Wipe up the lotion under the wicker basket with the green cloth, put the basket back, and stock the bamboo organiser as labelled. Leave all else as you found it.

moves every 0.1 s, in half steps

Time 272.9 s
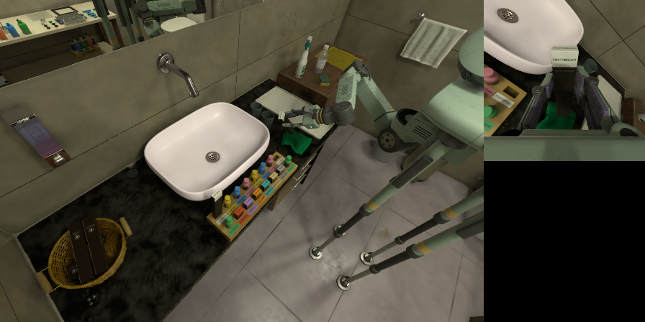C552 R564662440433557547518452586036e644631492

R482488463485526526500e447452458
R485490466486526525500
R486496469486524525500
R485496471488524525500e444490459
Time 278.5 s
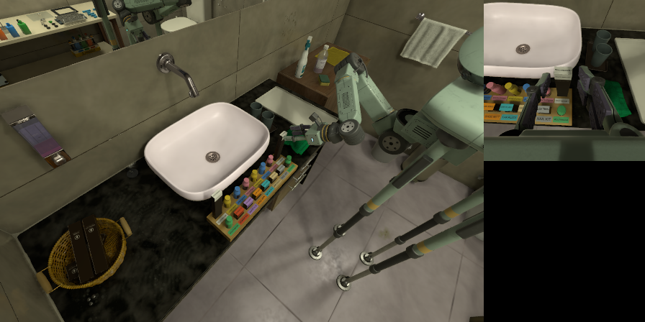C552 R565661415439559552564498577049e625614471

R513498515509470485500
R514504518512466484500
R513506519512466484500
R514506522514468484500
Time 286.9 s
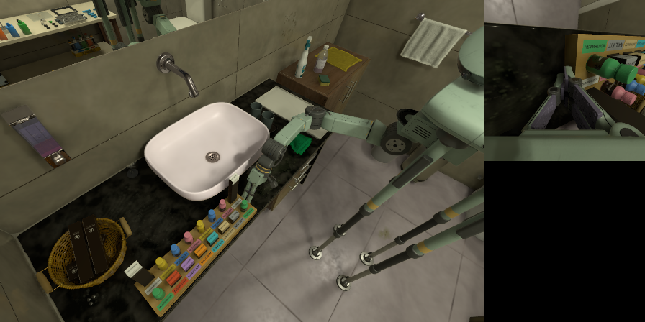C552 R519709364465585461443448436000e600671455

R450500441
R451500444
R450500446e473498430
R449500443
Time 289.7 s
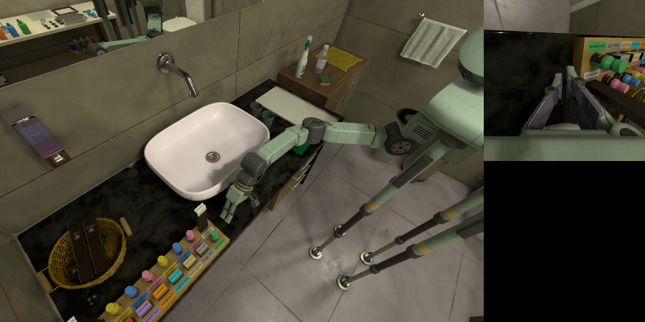C552 R501700341467587463442450435009e588661424

R537462524508500493540
R537462524508500493540
R536462523509500491540
R535462525509500491540
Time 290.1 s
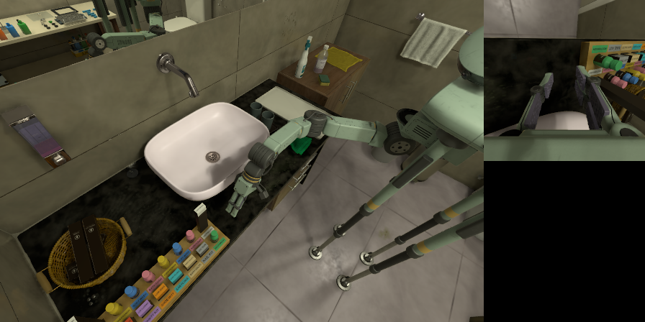C552 R509692347471590468440457432044e589655429

R537460524509500491540
R537462524508500493540
R536464523508500493540e506482516
R536464523509500491540
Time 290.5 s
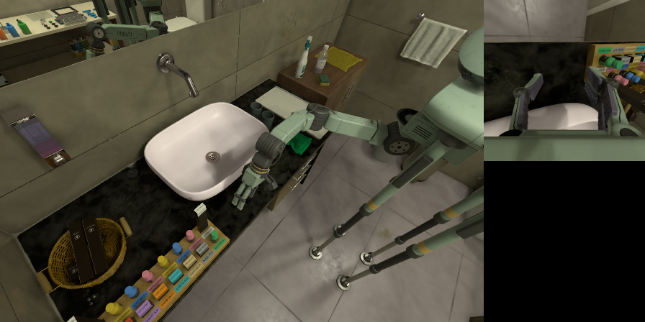C552 R517684352476593474438464430080e590650433

R537462524509500491540
R536462523508500493500
R530468521508500493500
R524474515505500494500
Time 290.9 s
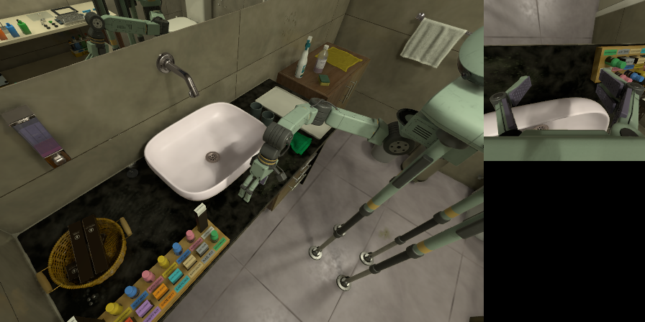C552 R524676357481596479436472428115e591645435

R514486509504500497500
hold
R500502500501500498500
hold
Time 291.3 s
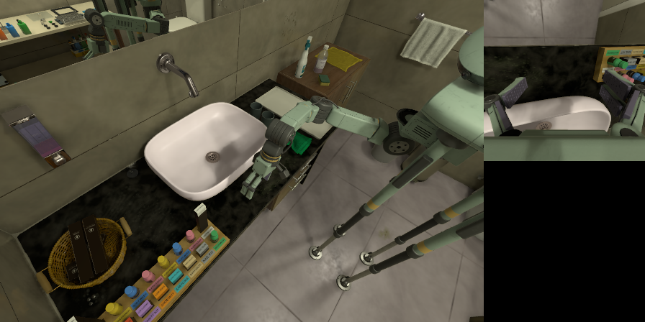C552 R526674358482597481436474428120e592643436

R500500500
hold
hold
hold
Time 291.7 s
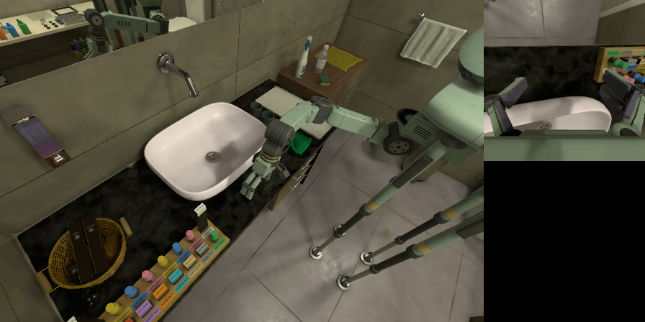C552 R526674358483597481435474428120e592643436

hold
hold
hold
hold
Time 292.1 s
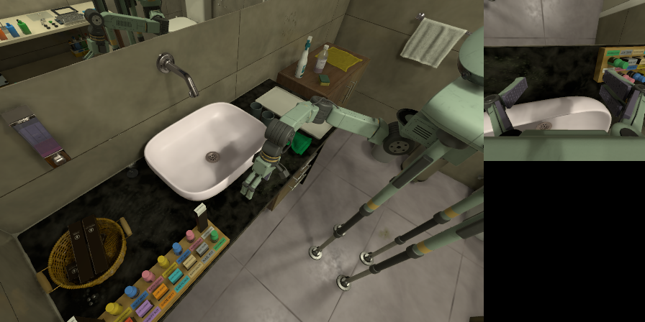C552 R526674358483597481435474428120e592643436

hold
hold
hold
hold
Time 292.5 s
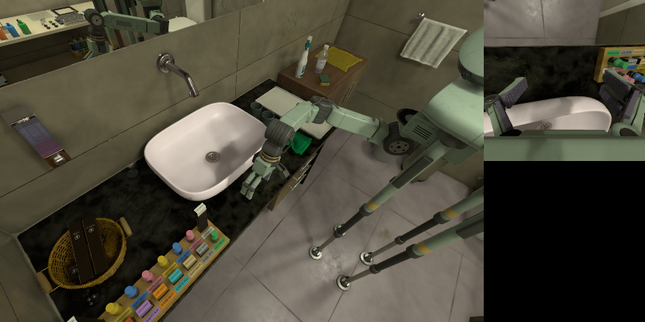C552 R526674358483597481435474428120e592643436

hold
hold
hold
hold
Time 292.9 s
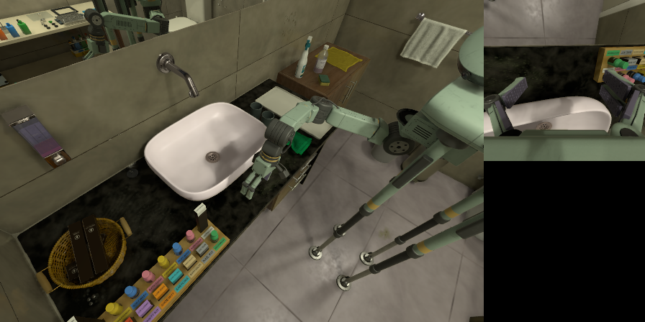C552 R526674358483597481435474428120e592643436

done
